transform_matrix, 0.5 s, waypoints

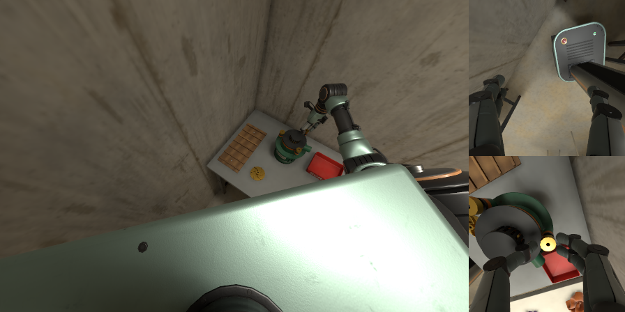R 484 -486 202, -1 0 -100, 34 -94 0, 29, tips 0 -24 145, 12 22 147, -12 23 146. L 70 275 53, 0 0 -100, -27 -96 0, 126, tips 0 75 146, 12 -74 147, -12 -74 147. Base. Camera 112 -15 867, 42 -10 -90, -23 -97 0
right matrix: 0.939 0.344 -0.007 0.484 0.344 -0.939 0.002 -0.486 -0.006 -0.004 -1.000 0.202; gripper: 0.029; thumb: 0.000 -0.024 0.145; index: 0.012 0.022 0.147; middle: -0.012 0.023 0.146
left matrix: 0.963 -0.269 0.000 0.070 -0.269 -0.963 0.002 0.275 -0.001 -0.002 -1.000 0.053; gripper: 0.126; thumb: 0.000 0.075 0.146; index: 0.012 -0.074 0.147; middle: -0.012 -0.074 0.147
base: 0.000 0.000 0.000

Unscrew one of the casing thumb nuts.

right matrix: 0.689 -0.725 -0.001 0.486 -0.725 -0.689 0.008 -0.486 -0.006 -0.004 -1.000 0.202; middle: -0.012 0.022 0.147
left thumb: 0.000 0.075 0.145
